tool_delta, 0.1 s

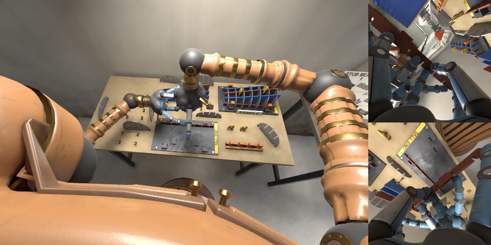R 24 612 398, 0 100 1, -100 0 4, 0, tips 0 -8 179, 142 0 161, 0 9 179, -141 0 162. L 6 623 444, 100 -3 -8, 3 100 0, 9, tips 0 15 180, 118 0 176, 1 -14 180, -118 0 176. Base. Head 17 62. Camera 868, 0 88 47, 100 0 0

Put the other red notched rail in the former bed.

R500500500t500529479i492500506m500460465r507500506 L501500499500500500491t500502498i522500487m499498497r477500486 B500500500 E500500
